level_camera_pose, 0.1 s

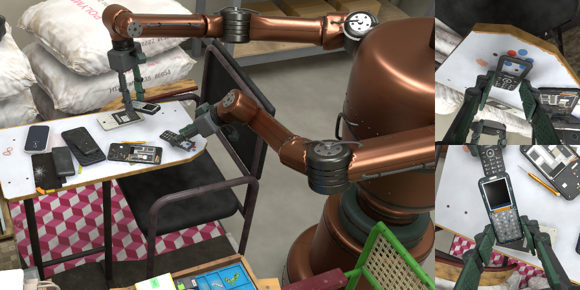R -147 1035 1400, 20 97 -11, -50 0 -86, 46. L 5 1091 1313, -57 75 34, -51 0 -86, 46. Camera 1116, 7 65 76, 99 -11 0
R463759600520597489450500414046 L501773578443575534449500414046

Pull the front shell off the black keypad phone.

R463759600520597489450500414037 L501773578443575533450500414061
